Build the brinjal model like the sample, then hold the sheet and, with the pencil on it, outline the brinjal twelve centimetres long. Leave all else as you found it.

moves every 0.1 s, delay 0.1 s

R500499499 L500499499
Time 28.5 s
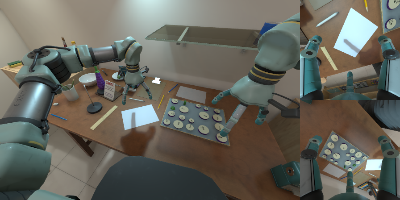C542 R569572312500600499403500523142t500418647i571541647m429541647e625535276 L480595370500600500597500477142t500582647i571459647m429459647e420537333 E513542

E491500
E467501
E433501
E399502
E372503
E359503
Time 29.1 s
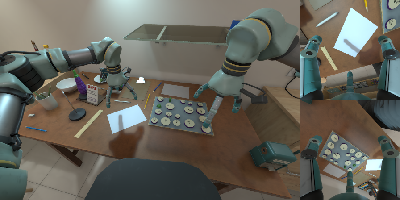C542 R551572325500600499400500502142t500418647i571541647m429541647e613535300 L452595363500600500600500498142t500582647i571459647m429459647e401537315 E501542

E362503
E380502
E412502
hold
hold
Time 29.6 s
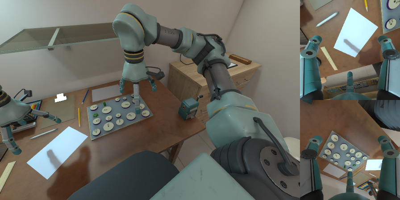C543 R483572337500600499419500441142t500418647i571541647m429541647e547535356 L381595307500600500581500559142t500582647i571459647m429459647e370537237 E464543

hold
hold
hold
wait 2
L506492492
L513485484
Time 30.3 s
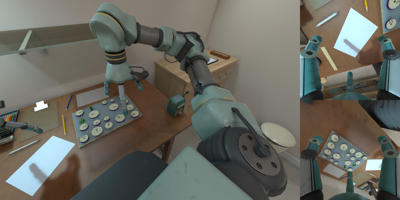C543 R474572335500600499425500434142t500418647i571541647m429541647e537535359 L375595297500600500575500566142t500582647i571459647m429459647e370537227 E459543

L523474473
L529468466
L529468467
L524473472
L515483482
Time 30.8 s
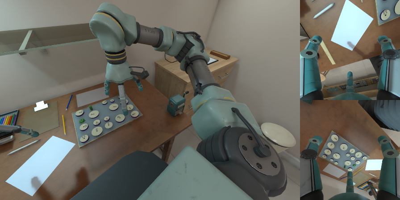C543 R474572335500600499425500434142t500418647i571541647m429541647e537535359 L383586288500600500575500566142t500582647i571459647m429459647e369532219 E459543

L508491490
R500499499 L503496496
hold
hold
hold
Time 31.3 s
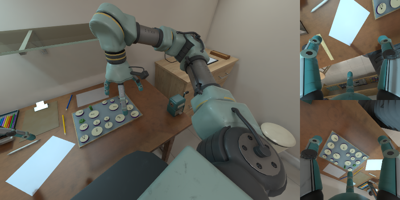C543 R474572335500600499425500434142t500418647i571541647m429541647e537535359 L387582284500600500575500566142t500582647i571459647m429459647e369529216 E459543

hold
hold
L502498499
hold
hold
L501498499
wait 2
B501501503
B502505512
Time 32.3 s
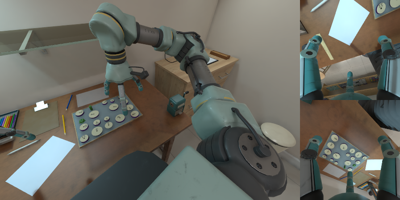C543 R474572335500600499425500434142t500418647i571541647m429541647e536535359 L387582284500600500575500566142t500582647i571459647m429459647e369529216 E459543

B504512524
B507519538
B509525550
B511529562
B511534570
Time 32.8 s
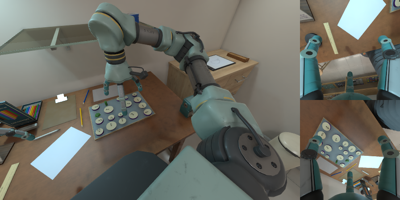C543 R474572335500600499425500434142t500418647i571541647m429541647e540534359 L386582284500600500575500566142t500582647i571459647m429459647e370529219 E459543

B512537576
B513539580
B513539582
B513539581
B512538577
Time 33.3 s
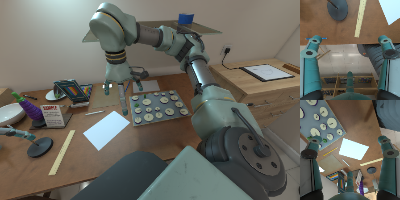C543 R474572335500600499425500434142t500418647i571541647m429541647e543535359 L387582284500600500575500566142t500582647i571459647m429459647e371529220 E459543

B512535572
B510531564
B509525554
L503498500 B507520542
B506514530
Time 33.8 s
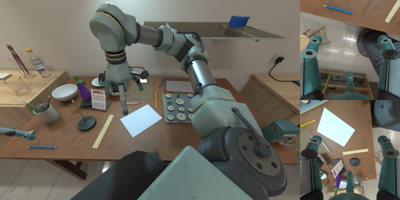C543 R475572335501600500425500434142t500418647i571541647m429541647e541534359 L387582284501600500575499566142t500582647i571459647m429459647e371529219 E459543

B503508516
hold
hold
hold
hold
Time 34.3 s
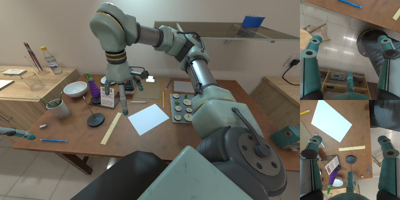C543 R475572335500600499424500434142t500418647i571541647m429541647e537535359 L387582284500600500575500566142t500582647i571459647m429459647e369529216 E459543

hold
hold
hold
hold
R512502502500496500500t500505500i496498500m504498500
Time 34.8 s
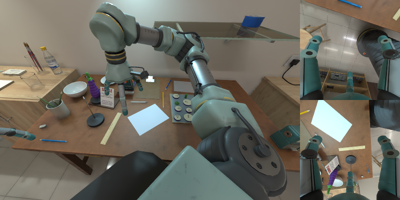C543 R474572335500600499425500434142t500418647i571541647m429541647e537535359 L387582284500600500575500566142t500582647i571459647m429459647e369529216 E459543

R524505505500492500500t500512500i490494500m510494500
R542510510500486500500t500511500i490494500m510494500
R555514513500482500500t500509499i491495499m509495499
R565517516500478500500t500506500i491495500m509495500
R569519517500477500500t500505500i490494500m510494500
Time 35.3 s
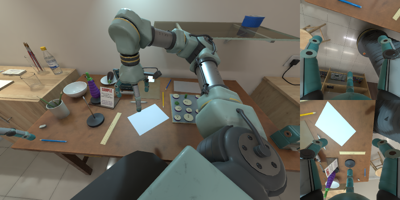C543 R487575338500600499435500424118t500432647i558533647m442533647e548536359 L387582284500600500575500566142t500582647i571459647m429459647e369529216 E459543

R571520517500476500500t500506500i490494500m510494500
R571520517500477500500t500507500i490494500m510494500
R571521517500477499500t500508500i490494500m510494500
R571522517501477499500t500508500i490494500m510494500
R571523516501477499500t500508500i490494500m510494500
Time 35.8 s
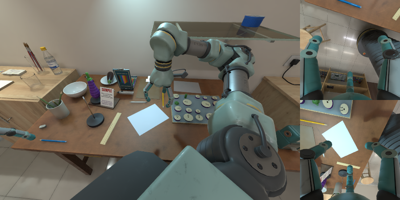C543 R514584346500600499462499408087t500443647i543524647m457524647e579542350 L387582284500600500575500566142t500582647i571459647m429459647e369529216 E459543

R571523514501477500500t500508500i489494500m511494500
R571524512500477500500t500508500i491495500m509495500
R570526511500477500500t500511500i495497500m505497500
R570528509500477499500t500512500i497498500m503498500
R569529508501477499500t500508500
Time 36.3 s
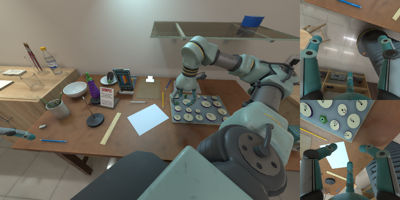C543 R541594352499600499492499400059t500458647i530517647m470517647e604551332 L387582284500600500575500566142t500582647i571459647m429459647e369529216 E459543

R567530506501477499500t500505498i491495497m509495497e535513447
R563532505501478499500t500503500i499500500m501500500e531508450
R555535504501478500500t500505499i495497498m505497498e522508458
R547539503501479500500t500502501i504502501m496502501e516505466
R533537502501485500500e510506477
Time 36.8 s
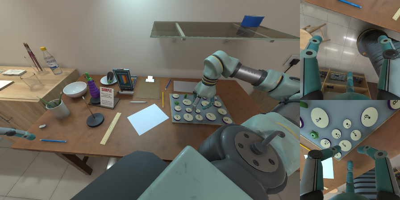C543 R566607355500600500522500402044t500467646i525514645m475514645e619555311 L387582284500600500575500566142t500582647i571459647m429459647e368529216 E459543

R521534500
R510523500
R504512499500499500500
hold
hold
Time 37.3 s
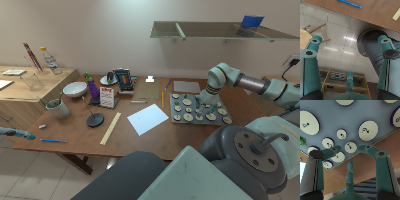C543 R573618355499600500532500405050t500467647i529516646m471516646e622557304 L387582284500600500575500566142t500582647i571459647m429459647e368529216 E459543

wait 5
R499497498
R499496498
hold
hold
hold
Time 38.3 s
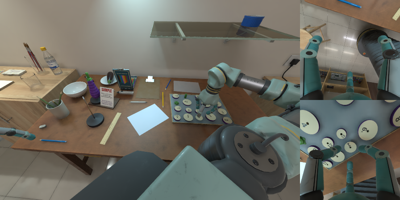C543 R573618355499600500532500405050t500467647i529516646m471516646e622557304 L387582284500600500575500566142t500582647i571459647m429459647e368529216 E459543

hold
R500508498
R500517496501499499500
R500524496
R500524496
R500517498500500500500
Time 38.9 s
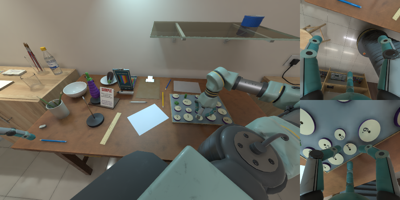C543 R573623354500600500533500405050t500467647i529516646m471516646e622557304 L387582284500600500575500566142t500582647i571459647m429459647e368529216 E459543

hold
hold
hold
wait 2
R500500499
R500501499e499505501
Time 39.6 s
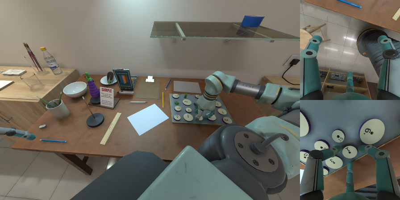C543 R573626354500600500532500405050t500467647i529516646m471516646e622558304 L387582284500600500575500566142t500582647i571459647m429459647e368529216 E459543

R500503499e500505500
R500503499
R500504498
R500504498
R500504499
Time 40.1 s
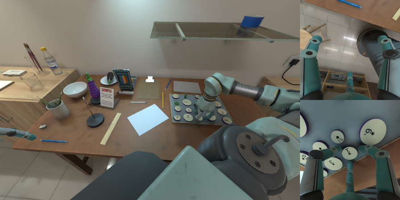C543 R573629354500600500532500405050t500467647i529516646m471516646e622559304 L387582284500600500575500566142t500582647i571459647m429459647e368530216 E459543

R500504499
hold
R500498499
hold
hold
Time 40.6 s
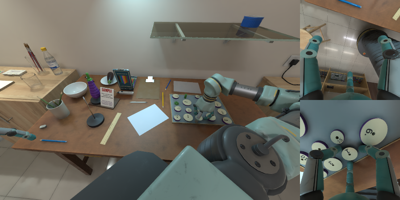C543 R573629354500600500532500405051t500467647i529516646m471517646e622560305 L387582284500600500575500566142t500582647i571459647m429459647e368530217 E459543

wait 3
R500500499
Rt500505500i496498500m503498500
R500501499m504498500
Rt500506500i496498500
Rt500504500i496498500m504498500
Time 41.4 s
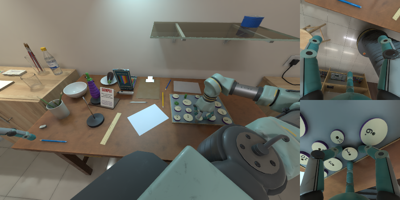C543 R573629354500600500533500405047t500470647i527515647m471516647e622559305 L387582284500600500575500566142t500582647i571459647m429459647e368530217 E459543

Ri496498500m504497500
Rm505497500
hold
hold
Rt500503499i497498499m504497499
Rt500507498i492496497m508495497
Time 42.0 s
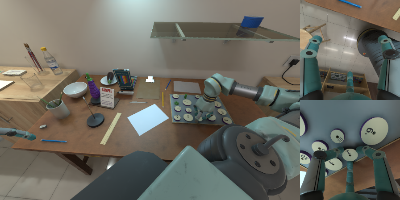C543 R573629354500600499533500405040t500474647i523513647m473516647e622560305 L387582284500600500575500566142t500582647i571459647m429459647e369530217 E459543

Rt500509497i490494496m511493496
Rt500506498i493496497m509495497
Rt500505498
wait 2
R501496499
R501492499i493495497m509495497
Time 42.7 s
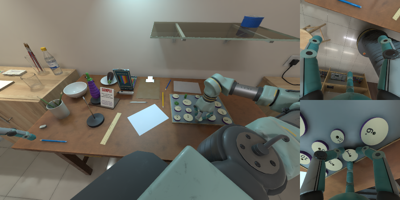C543 R573629354500600500533500405037t500476646i521513646m474515646e622560305 L387582284500600500575500566142t500582647i571459647m429459647e369530217 E459543

R501487499t500506498m510495497
R500482499
R498473499i492496497m509495497
R494465498
R483463498500503500500
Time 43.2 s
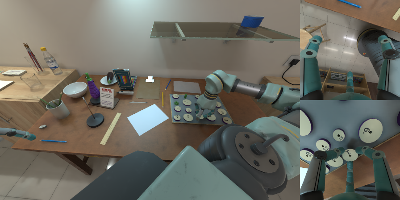C543 R573624354500600500532500405037t500476646i522512646m474515646e622558304 L387582284500600500575500566142t500582647i571459647m429459647e368530216 E459543

R473465498500506500500e491497521
R464469498500508500500
R459471498500508500500
R457472497500508500500t500505498i492497497m508495498
R457473497500508500500
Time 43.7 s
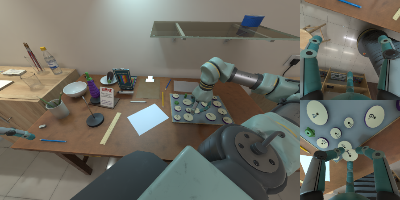C543 R561610354500600500525500403037t500476646i522512646m474515646e619556311 L387582284500600500575500566142t500582647i571459647m429459647e369529216 E459543

R457474497500508500500
R457475497500508500500
R456475497500508500500
R456475498500508500500
R456475498500508500500
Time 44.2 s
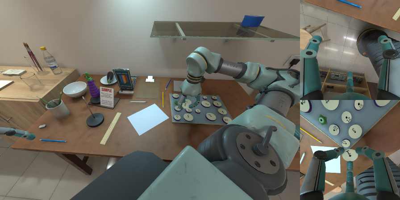C543 R544601353500600500514500401037t500476646i521513646m474515647e610553325 L387582284500600500575500566142t500582647i571459647m429459647e369529216 E459543

R456475498500508500500i493496497m508496497
R456476498500508500500e461484535
R455476498500507501500e461480532
R455476498500507501500e459480531
R455476498500507501500
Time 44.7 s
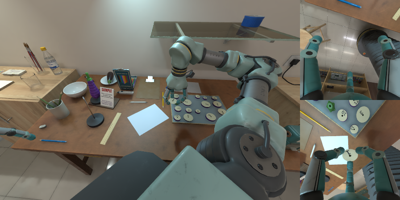C543 R527592353500600500504500400037t500476646i522512646m474515646e596548339 L387582284500600500575500566142t500582647i571459647m429459647e369529216 E459543

R456477498500508500500t500506498i492496497m509496497
R455477498500508500500
R455477498500508500500
R455478498500507501500
R455479497500507501500
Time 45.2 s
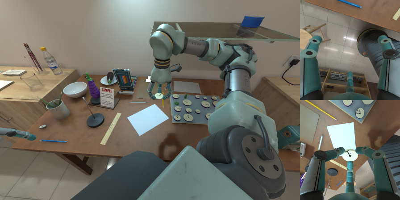C543 R510584353501600500493500400037t500476646i522512646m474515646e580541350 L387582284500600500575500566142t500582647i571459647m429459647e369530216 E459543

R454480497500507501500
R453481497500507500500
R453482497500508500500
R453484497500508500500
R452486497501508500500
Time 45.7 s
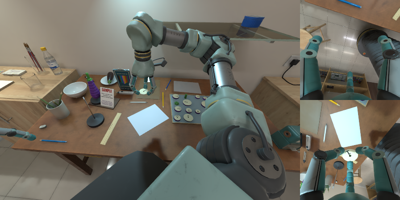C543 R492577352500600500483500401037t500476646i522512646m474515646e561536356 L387582284500600500575500566142t500582647i571459647m429459647e369530216 E459543

R452488497501508500500
R452489497501508501500
R452490497500508501500
R451492497500508501500
R451493497500508500500
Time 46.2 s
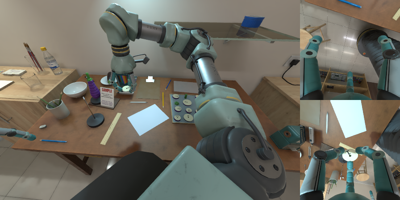C543 R473573352500600500472500404037t500476646i522512646m474515646e542532359 L387582284500600500575500566142t500582647i571459647m429459647e369530216 E459543

R451494497500508500500t500505498i492497497m508495497
R451495498500508500500
R451497498501508501500
R451498499501509501500
R451499499501509501500
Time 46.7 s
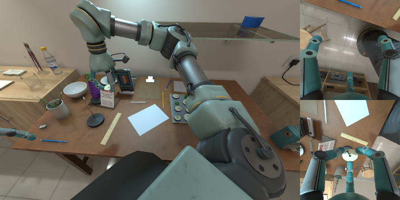C543 R453571351501600500462500408037t500476646i521513646m474515646e523529357 L387582284500600500575500566142t500582647i571459647m429459647e369529216 E459543

R451500500500509501500t500506498i491496497m510495497
R451501499500508500500
R452501500500508500500
R452501500501508500500
R452501500501508501500m509495497
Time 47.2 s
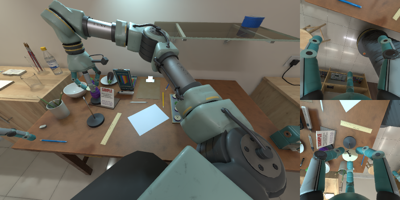C543 R434572352501600499451500413037t500476646i521513646m474515647e504528351 L387582284500600500575500566142t500582647i571459647m429459647e369529216 E459543

R453502500501508501500
R458508500501507501500
R466514500500506501500
R478521499i492497497m509496497
R489523499
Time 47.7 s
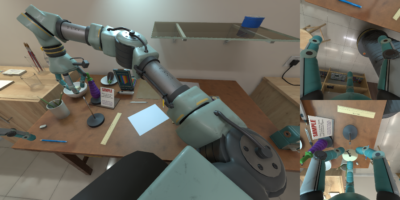C543 R417575352501600500443500418037t500476646i521513646m474515647e486529341 L387583284500600500575500566142t500582647i571459647m429459647e369529216 E459543

R497518500t500505498
hold
hold
hold
hold
Rt500506498m510495496
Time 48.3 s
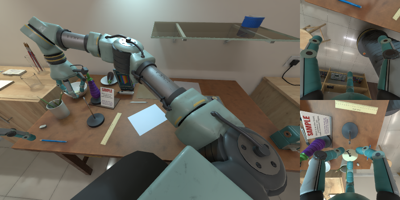C543 R414580352500600500442500418037t500476646i521513646m474515647e483533340 L387582284500600500575500566142t500582647i571459647m429459647e369529216 E459543

Ri491496496
hold
hold
Rt500507498
Ri490495496m511494496
R503499499
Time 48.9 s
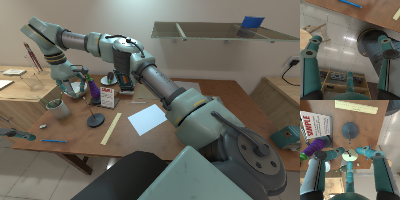C543 R414581352500600500442500418037t500476646i521513646m474515646e483533340 L387583284500600500575500566142t500582647i571459647m429459647e369529216 E459543

hold
Rt500506498i491496497m510495497
R503499500
Ri492496497m509495497
Rt500505498
R502499499i492497497m508496497
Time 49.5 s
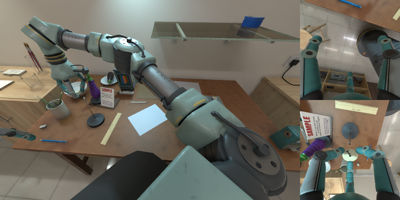C543 R415581352500600500442500418037t500476646i522513646m474515646e484533341 L387583284500600500575500566142t500582647i571459647m429459647e369530216 E459543

R504499499
R510501499
R516502499i491496497m509495497
R520504499t500506498m510495497
R520503499500501500500
R514502499
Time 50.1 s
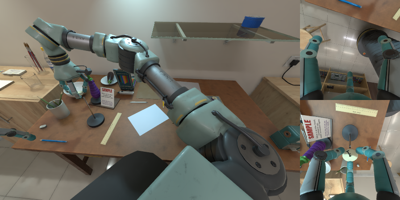C543 R418581352500600500442500418037t500476646i521513646m474515646e488534344 L387583284500600500575500566142t500582647i571459647m429459647e369530216 E459543

Rt500505498
hold
R502499499
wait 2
R502500499
R501502499
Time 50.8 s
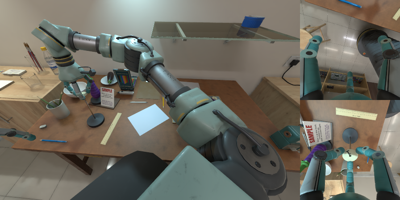C543 R421582352500600500442500419037t500476646i521513646m474515646e491535346 L387583284500600500575500566142t500582647i571459647m429459647e369529216 E459543

R501504499
R501505500
R501505499
R502504500
R502503499
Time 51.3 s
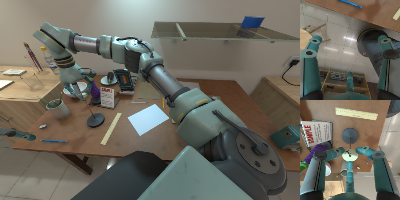C543 R421584352500600500442500419037t500476646i521513646m474515646e491536346 L387583284500600500575500566142t500582647i571459647m429459647e369529216 E459543

hold
hold
hold
hold
R502507500
R502516500
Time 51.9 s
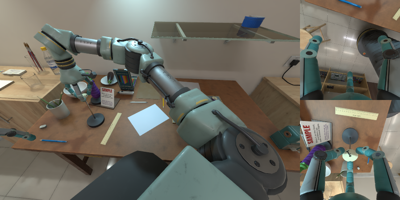C543 R421585352500600500442500419037t500476646i521513646m474516646e491537346 L387583284500600500575500566142t500582647i571459647m429459647e369529216 E459543

R502530500
R502539499
R502545499
R502546499
R502540500
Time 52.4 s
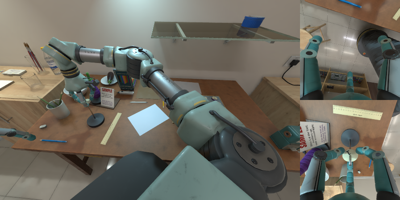C543 R421596352500600500442500419037t500476646i521513646m474516646e492544348 L387583284500600500575500566142t500582647i571459647m429459647e369529216 E459543

R502532500t500504499i494496498m508496498
R502519500t500501499i498499499m503499499
Rt500499500i501500500m499500500
R502503499t500498500i502501500m498501500
R502500499t500497500i503502500m498501500
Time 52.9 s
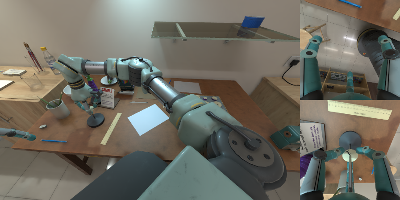C543 R421608352500600500442500419039t500475646i522513646m473516647e492552348 L387583284500600500575500566142t500582647i571459647m429459647e369529216 E459543

Rt500496500i503502500m497502500
hold
Rt500496500i503501500m499500500
Rm502499500
Rm502498500
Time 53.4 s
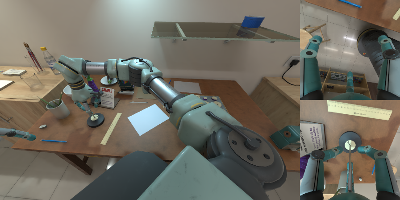C543 R421609352500600500442500419048t500470646i526516646m470518647e492553348 L387582284500600500575500566142t500582647i571459647m429459647e369529216 E459543

hold
Rt500499501i501500500m501499500
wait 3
R502487500t500495500i505503500m495503500
R503474500
R507454500
R513441499
